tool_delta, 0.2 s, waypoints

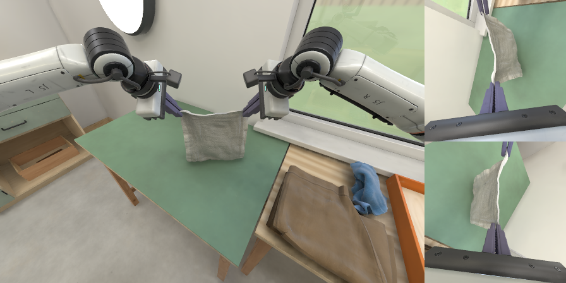R 114 257 438, -21 76 61, 0 -62 78, 3. L -112 257 439, 21 76 61, 0 63 -78, 3. Base. Head 0 41. Camera 530, 0 66 75, 100 0 0

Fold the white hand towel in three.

R499464504506500501497 L499536504495500499497 B500500500
